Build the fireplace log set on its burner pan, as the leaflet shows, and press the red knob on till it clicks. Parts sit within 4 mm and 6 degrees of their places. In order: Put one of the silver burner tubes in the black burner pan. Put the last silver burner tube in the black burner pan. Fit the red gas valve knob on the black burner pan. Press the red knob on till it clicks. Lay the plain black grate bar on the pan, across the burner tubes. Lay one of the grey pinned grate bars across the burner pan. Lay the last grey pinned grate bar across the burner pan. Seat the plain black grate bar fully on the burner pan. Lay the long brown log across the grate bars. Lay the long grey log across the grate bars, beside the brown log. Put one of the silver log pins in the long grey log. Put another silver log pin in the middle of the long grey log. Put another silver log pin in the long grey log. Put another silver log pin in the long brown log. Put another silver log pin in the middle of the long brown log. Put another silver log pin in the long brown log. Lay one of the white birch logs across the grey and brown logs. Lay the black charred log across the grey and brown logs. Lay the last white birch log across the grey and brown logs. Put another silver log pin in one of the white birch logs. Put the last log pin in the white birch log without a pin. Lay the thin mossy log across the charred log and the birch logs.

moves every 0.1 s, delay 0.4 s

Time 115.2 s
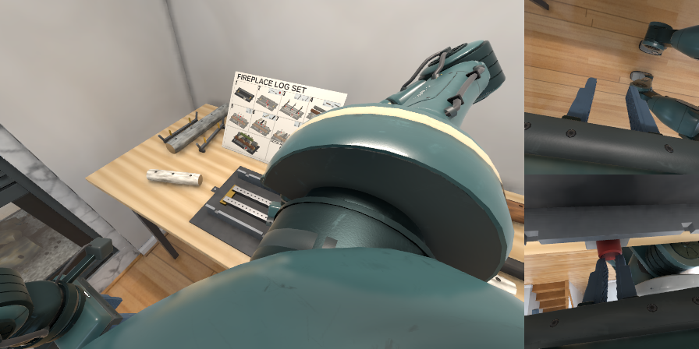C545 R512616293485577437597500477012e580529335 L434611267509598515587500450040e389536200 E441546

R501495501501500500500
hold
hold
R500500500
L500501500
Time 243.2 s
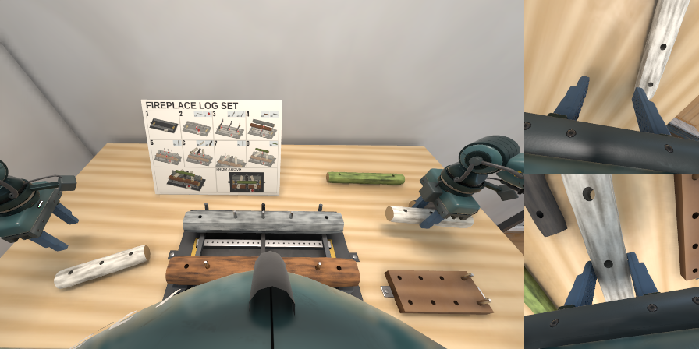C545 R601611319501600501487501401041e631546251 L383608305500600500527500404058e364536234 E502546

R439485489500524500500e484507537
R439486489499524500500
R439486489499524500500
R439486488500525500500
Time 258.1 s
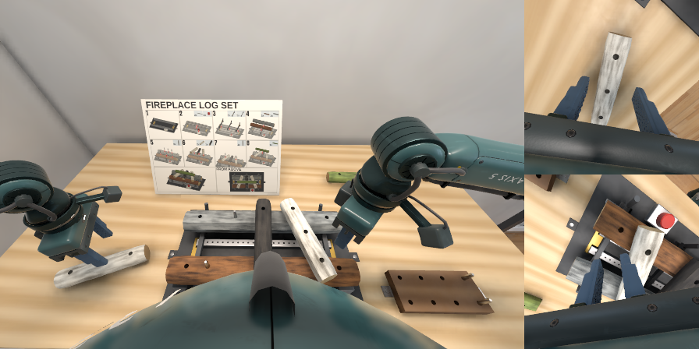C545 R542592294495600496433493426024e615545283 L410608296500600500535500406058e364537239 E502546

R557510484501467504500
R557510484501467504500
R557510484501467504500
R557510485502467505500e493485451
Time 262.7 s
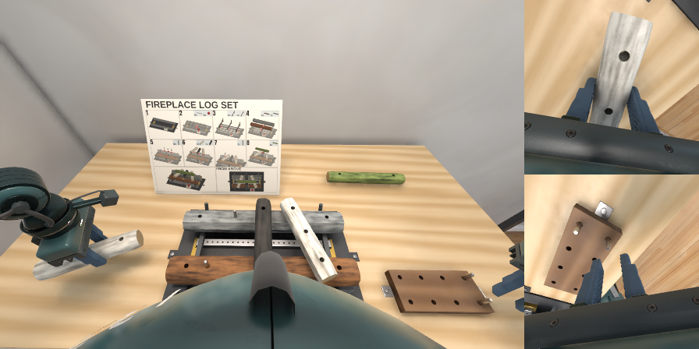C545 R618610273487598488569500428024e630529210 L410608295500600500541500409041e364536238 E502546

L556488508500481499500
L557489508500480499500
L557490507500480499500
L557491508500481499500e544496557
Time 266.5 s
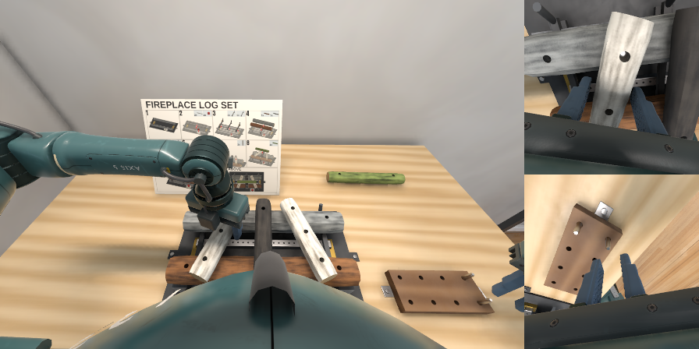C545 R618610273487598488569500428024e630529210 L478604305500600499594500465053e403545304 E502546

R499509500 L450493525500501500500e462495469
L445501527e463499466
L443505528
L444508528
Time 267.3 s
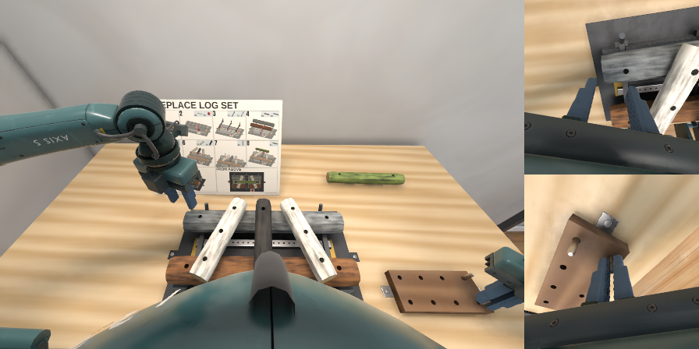C545 R618622274487598488570500429007e632530216 L450592318500600499593499464040e382538287 E502546

R479463504 L494507503
R466465506e500502498
R456471508e503507507 L500500500
R450477510e505509520
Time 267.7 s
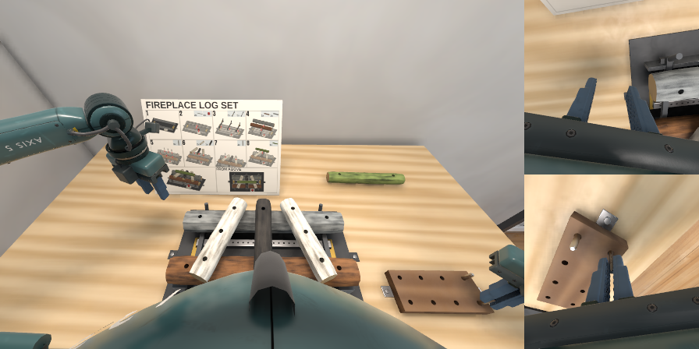C545 R618618274487599488570500429006e631530214 L431598328500600499593500463040e376540278 E502546

R446482511e507511529
R444484511
R444485511
R444486511499500500500
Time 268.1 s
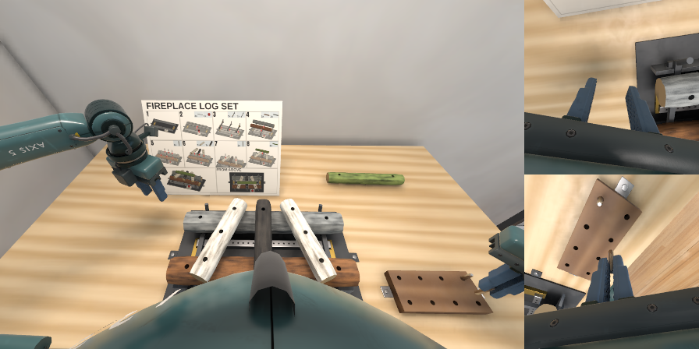C545 R605604276488599489570501428006e631531213 L429601329500600500593500463040e375541277 E502546

R443486511
R443486511
R443486512
R443486512e474506573
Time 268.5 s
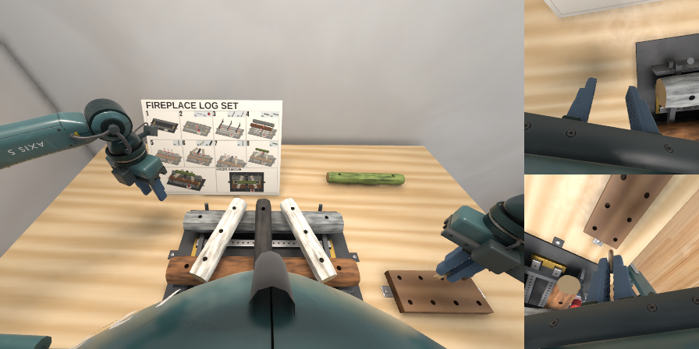C545 R581597281488599488570500428006e634535228 L429600329499600500593500463040e375540277 E502546

R443486511
R443486511501500500500
R442486512
R443486512
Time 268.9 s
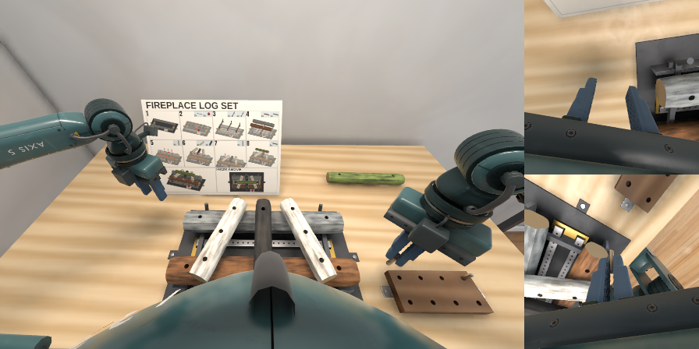C545 R557590286488598488570500429006e630542258 L429600329499600500593500463040e375540277 E502546

R443486511
R443486511
R442487512e445487531
R442488512
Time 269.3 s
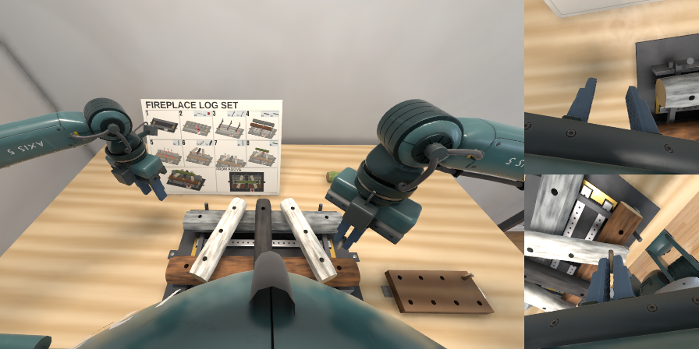C545 R532584291488598488570500428006e612542287 L429600329499600500593500463040e375540277 E502546

R442490512
R442496512
R444505512
R456514510
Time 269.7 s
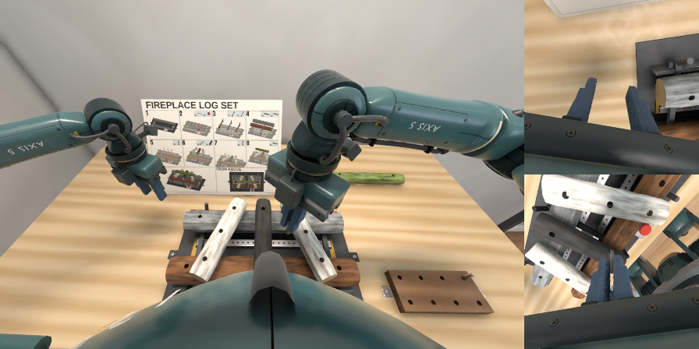C545 R507578295488598487570500429006e588538304 L429600329499600500593500463040e375540277 E502546

R474520507
R489518504 L501500500
R498510502
R500503501500500501500
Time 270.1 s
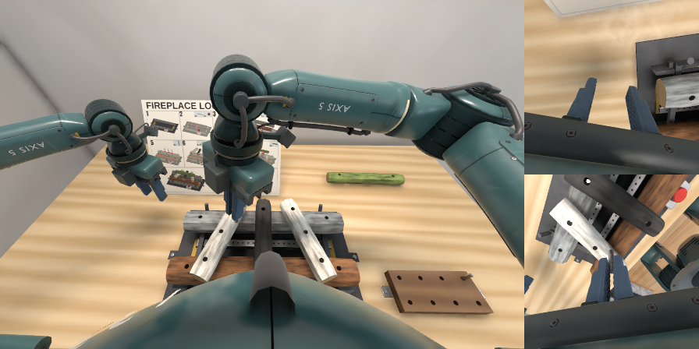C545 R483577300488598487570499428006e563536311 L429601329499600500593500463040e375541277 E502546

hold
hold
R501509501
R501519501
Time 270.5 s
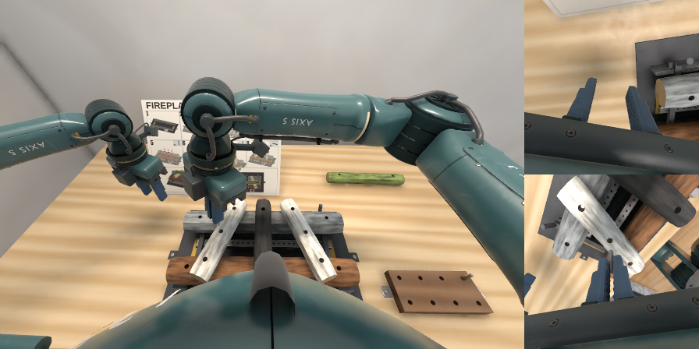C545 R475583301487598488570500428006e557539311 L429601329500600500593500463040e375541277 E502546

R501522500
R500519500
R500517500
R499515500
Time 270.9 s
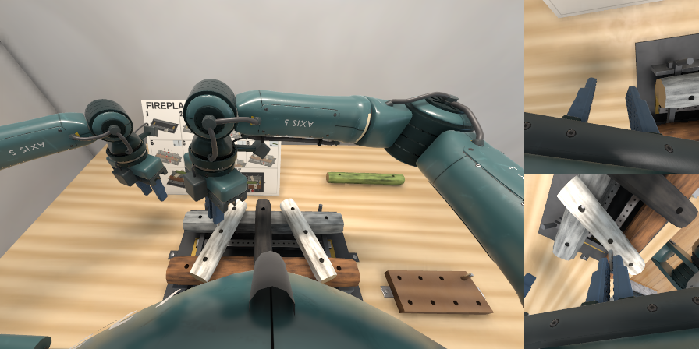C545 R476585302486598488570501428006e557539311 L429601329500600500593500463040e375541277 E502546

R500509500
R500503500
hold
hold
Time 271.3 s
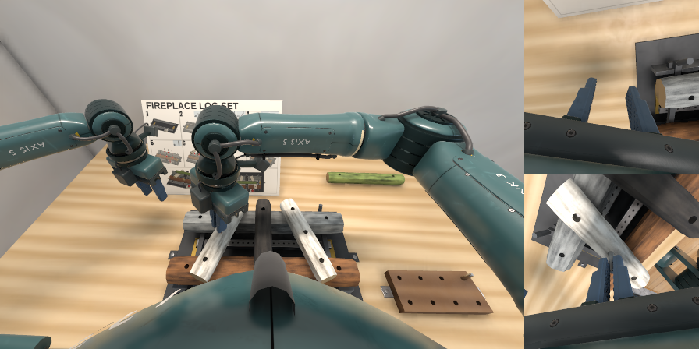C545 R476593302487598487570500429006e558544311 L429601329500600500593500463040e375541277 E502546

R500500500500500500514
hold
hold
hold
R500492500
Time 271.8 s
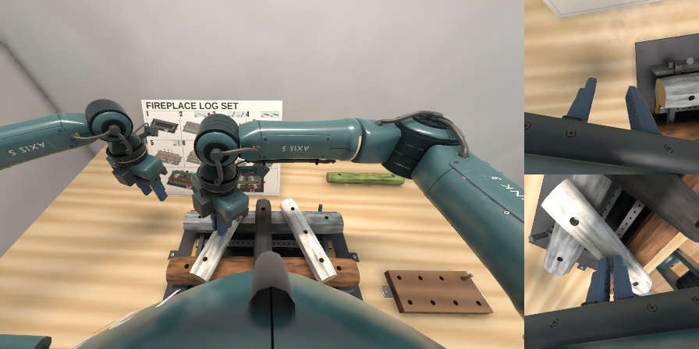C545 R476596302486598487570500428006e558545311 L429601329500600500593500463040e375541277 E502546

R500478500
R510470499500500500504
R527471496
R543480495
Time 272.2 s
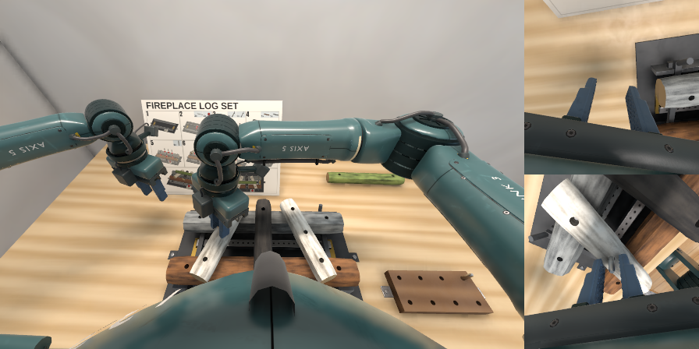C545 R476596302486598487570501429020e558545311 L429601329500600500593500463040e375541277 E502546

R553492494
R558503493
R559510493
R560513493
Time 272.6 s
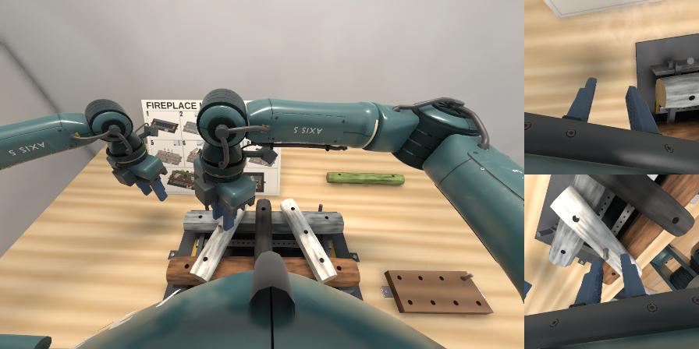C545 R481585301486598488570501428024e563540311 L430601329500600500593500463040e376541277 E502546

R560514493
R560514492
R560514492
R561514493
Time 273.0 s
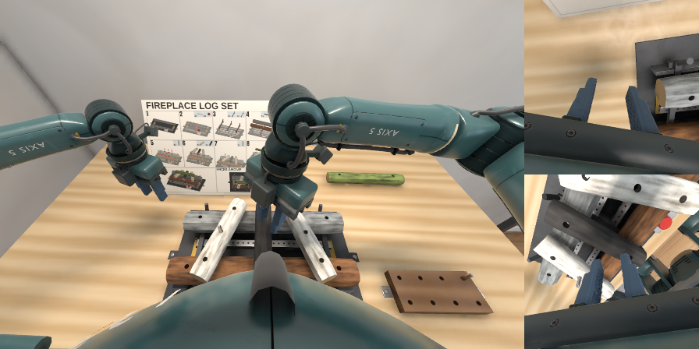C545 R504585299486598488570501428024e586541305 L429601329500600500593500463040e375541277 E502546

R560514493
R560514493499501499500
R560514493
R559513493
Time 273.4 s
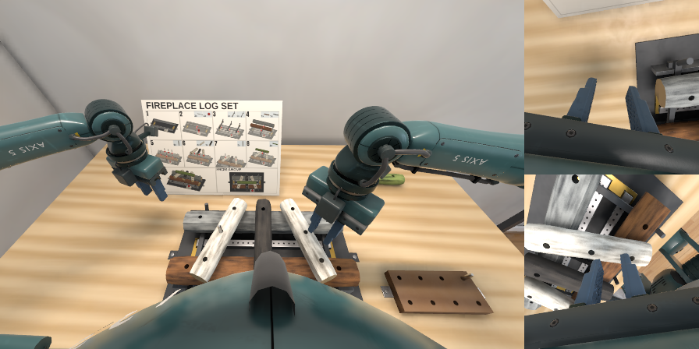C545 R530590295486598488570501428024e611545288 L429601329500600500593500463040e375541277 E502546

R559513493500500500500
R560514493
R560514493
R559513493
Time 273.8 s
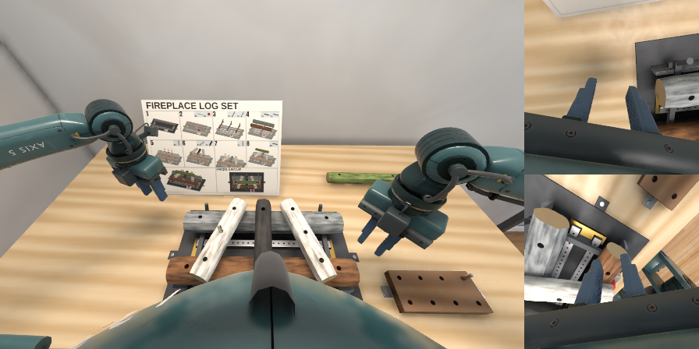C545 R556596293487598488569500428024e628544262 L429601329500600500593500463040e375541277 E502546

R559513493
R559513494e499492470
R558513494e498496476
R550512494
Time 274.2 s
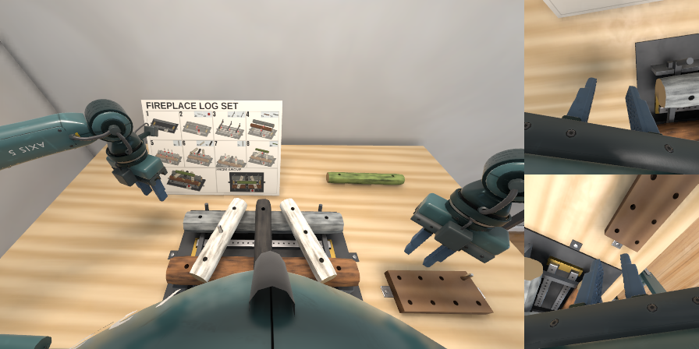C545 R582602290486598488569501428024e634538237 L429601329500600500593500463040e375541277 E502546

R538509495
R523505498
R510502499
hold
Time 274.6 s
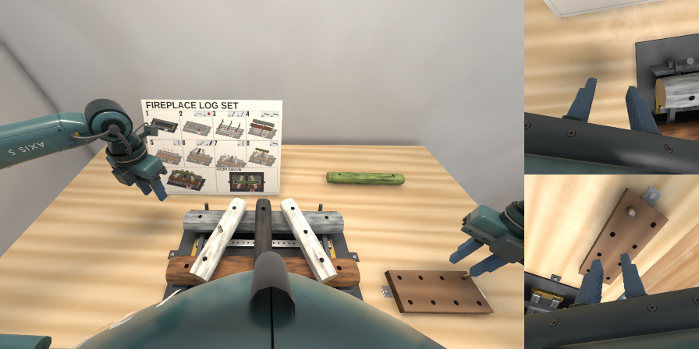C545 R607607287487598488569500428024e633534223 L429600329500600500593500463040e375540277 E502546

R500500500
hold
hold
R499513502
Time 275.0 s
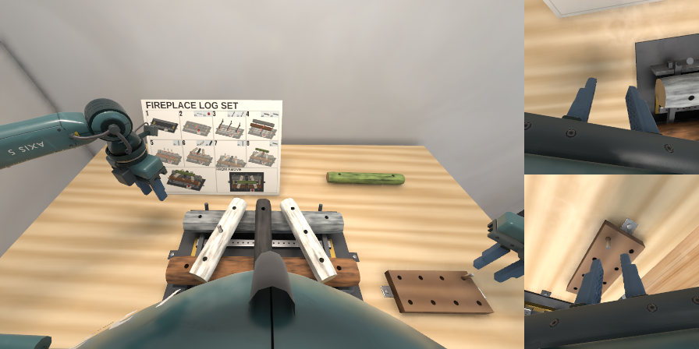C545 R618610285487598488569500428024e633533221 L429600329500600500593500463040e375540277 E502546

R498526503501500500500
R498530503
R499525501500499500476
R500514500
hold
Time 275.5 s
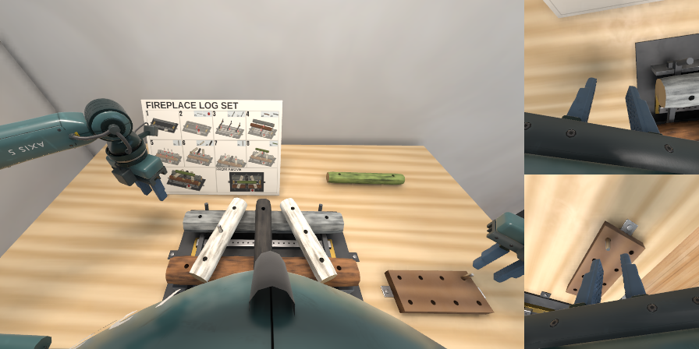C545 R619612286488598488569500428024e633533222 L429600329500600500593500463040e376540277 E502546

R500500500
hold
hold
R500498500
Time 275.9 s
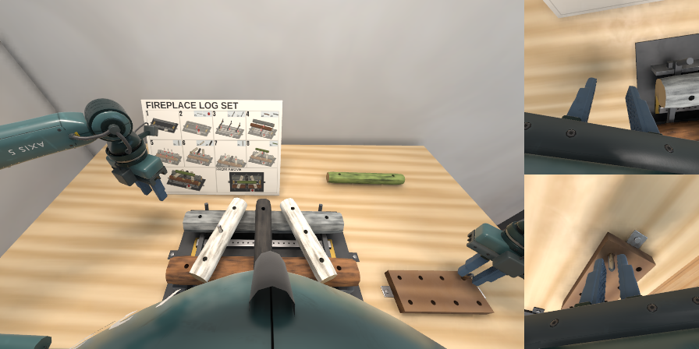C545 R618622286487598488570500429012e634535226 L429600329500600500593500463040e375540277 E502546

R499487501
R496474501
R481469503
R465470505
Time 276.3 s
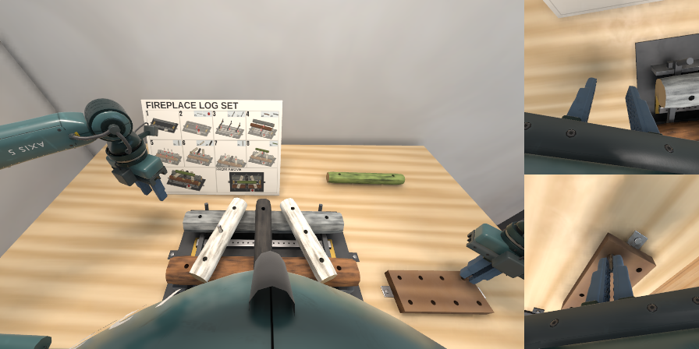C545 R618622286487598488570500429006e634535226 L429600329500600500593500463040e375540277 E502546

R454473507
R451477508
R448480508
R446481508
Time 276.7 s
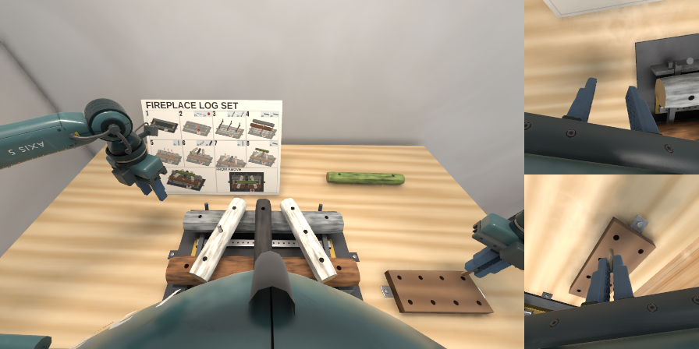C545 R612612287488599488570500428006e633534224 L429600329500600500593500463040e375540277 E502546

R445481508
R445481508
R446481509e493507550
R446481509e488504554
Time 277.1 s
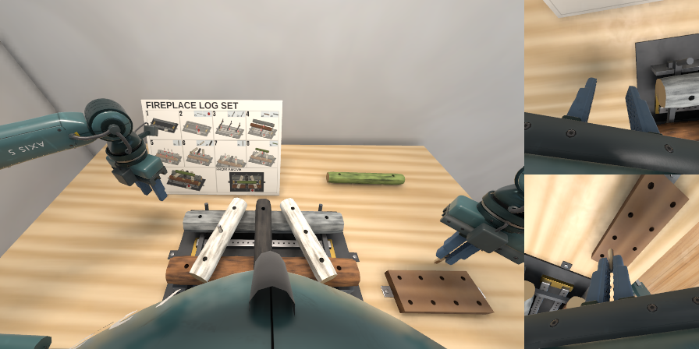C545 R591602290488599488570500428006e634536231 L429600329499600500593500463040e375540277 E502546

R446481509e482502557
R445482508
R445482509
R444483509
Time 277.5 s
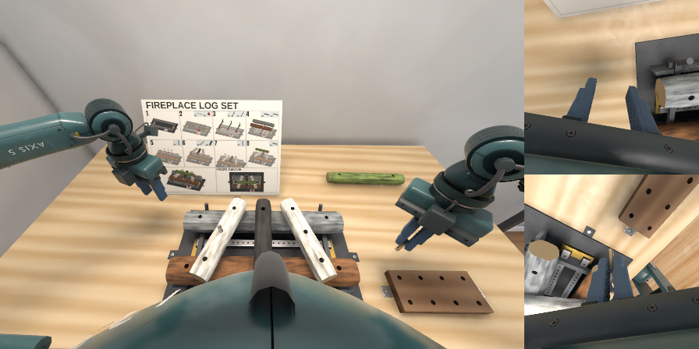C545 R567594294487598488570500428006e632541249 L429600329499600500593500463040e375541277 E502546

R444485509
R447489508e459495545
R459497506e468497531
R474505504e478501518
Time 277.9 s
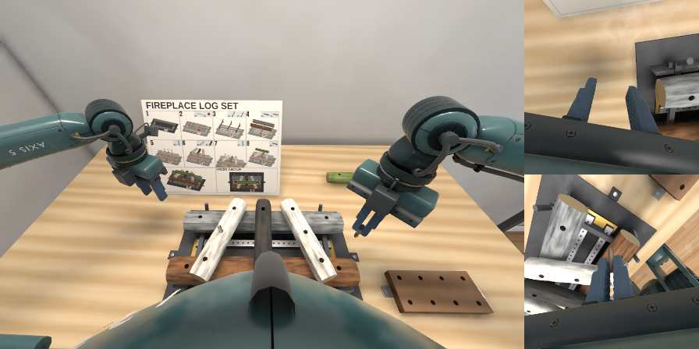C545 R543586298487598488570500428006e622542274 L429601329499600500593500463040e375541277 E502546

R488505502e491502507
hold
hold
hold
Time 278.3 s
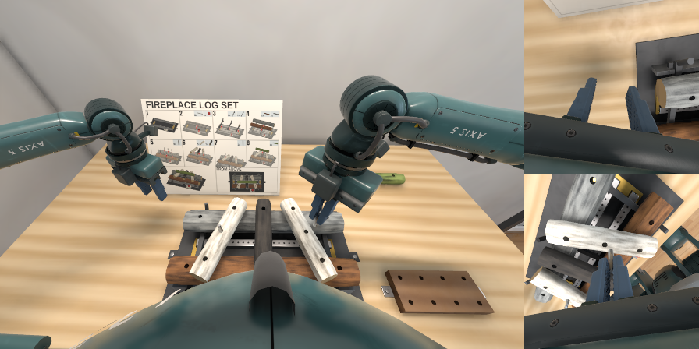C545 R524583301487598488570500428006e605540294 L430600329500600500593500463040e376540277 E502546

R501510501
R501519501499500499500
R500521500
R499517500
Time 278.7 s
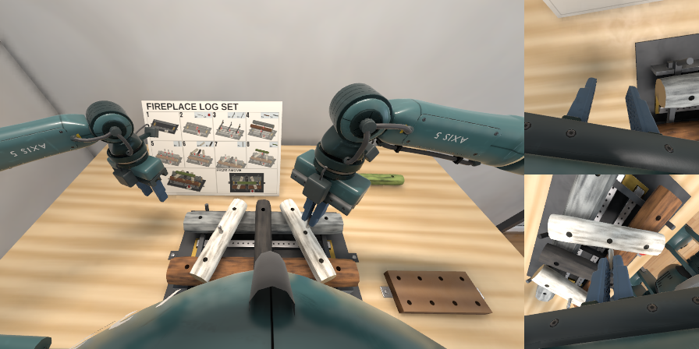C545 R522585301486598488570501428006e603541296 L429601329500600500593500463040e375541277 E502546

R500516500
R501515500
R500509500
R500503500
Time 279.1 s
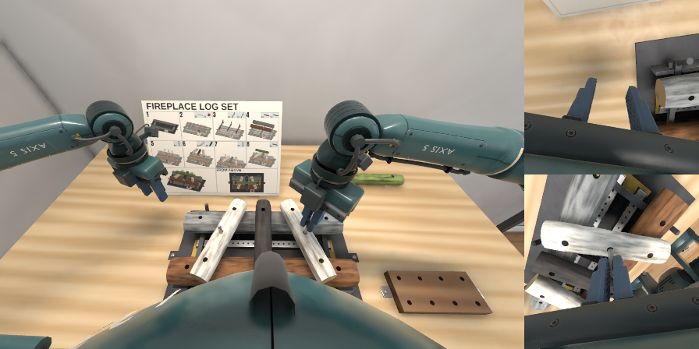C545 R522592301487598487570500428006e602544295 L429601329500600500593500463040e375541277 E502546

hold
hold
R500501500500500500514
hold
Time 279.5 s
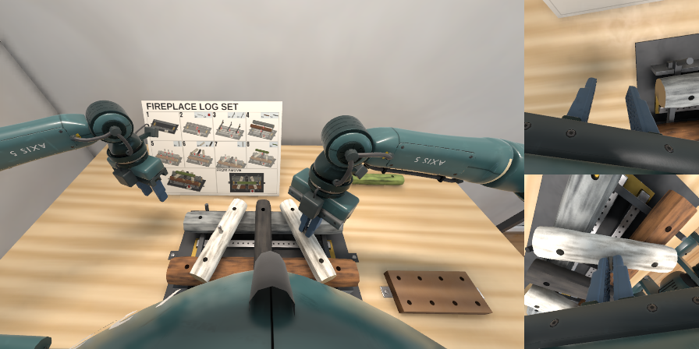C545 R522596301487598487570500428006e603547295 L429601329500600500593500463040e375541277 E502546

hold
hold
R500492500
R501478501500501500500
R509473512501504499534
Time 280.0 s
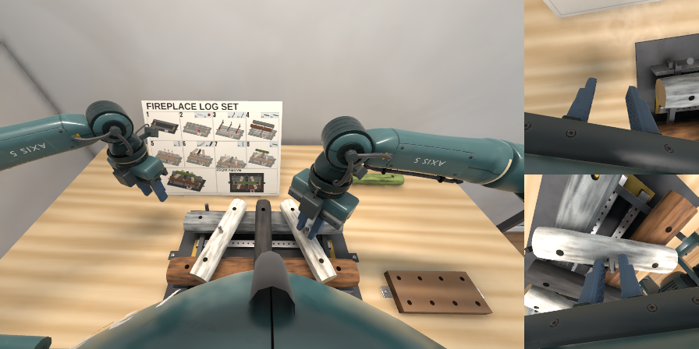C545 R522597301487598487570500428020e603547295 L429601329500600500593500463040e375541277 E502546

R523480529501510497500
R533491542500514496500
R537498547500516496500
R538503548501517496500
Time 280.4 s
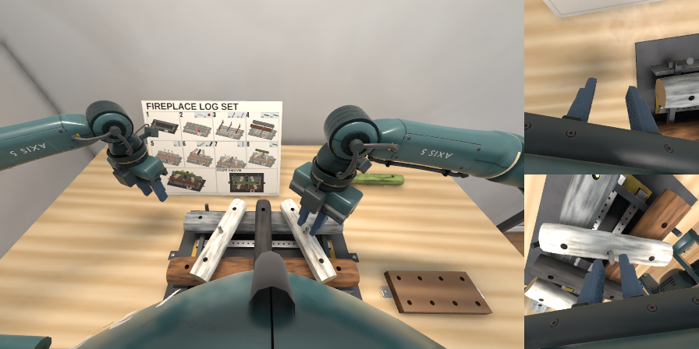C545 R522591302487598487569500427020e603545295 L429601329500600500593500463040e375541277 E502546

R539505549502517496500
R540507550502517496500
R540507551502517496500
R540507551502517496500e495497505
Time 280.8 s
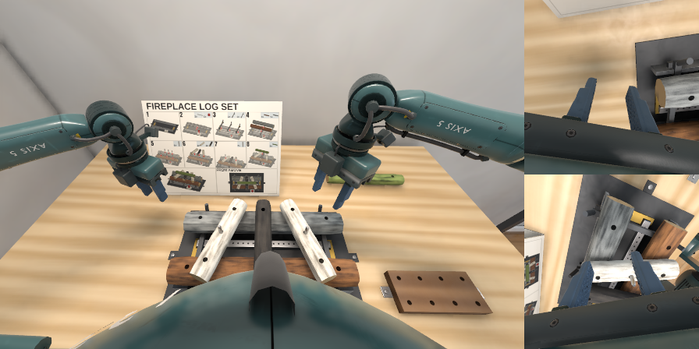C545 R536587320490599490552497415054e607542291 L429601329500600500593500463040e375541277 E502546

R539507551502517496500e491495509
R539507550503517496500
R539506551503518496500
R534505544503515496500
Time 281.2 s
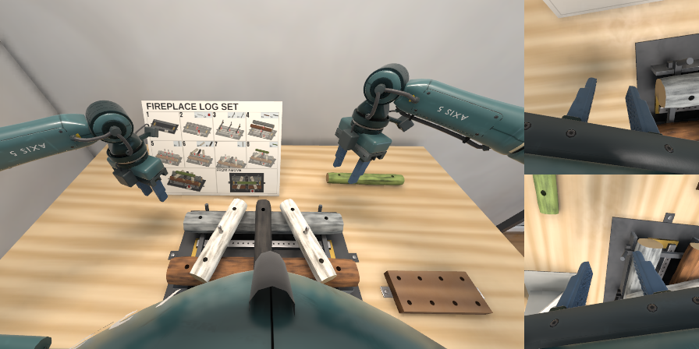C545 R554590341494600494529496404054e609542290 L429601329500600500593500463040e375541277 E502546

R525504533503511497500
R515503521502507498500
R506501509
hold
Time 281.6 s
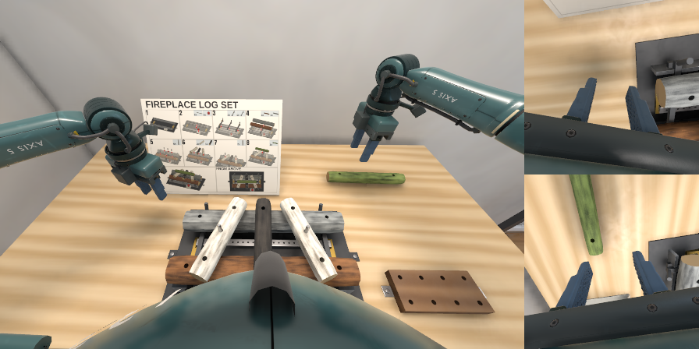C545 R570592362498600497503497400054e604539295 L429600329499600500593500463040e375540277 E502546

hold
hold
R501514501
R503527501501500500500
